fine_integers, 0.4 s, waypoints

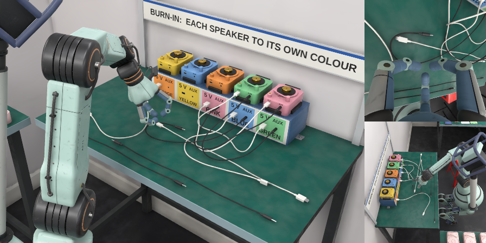R 420 64 73, 29 -33 -90, -36 -91 22, 19, tips 0 -18 132, 15 8 133, -15 9 132. Base. Camera -481 -704 828, 67 50 -54, 60 -80 1
41982,6377,7274,27690,-4719,4997,1878,0,-1765,13236,1493,850,13260,-1499,874,13237,0,0,0

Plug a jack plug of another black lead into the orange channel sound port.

32755,-3707,6800,25733,-11368,3292,1860,0,-1750,13225,1500,861,13254,-1503,837,13207,-2,0,0
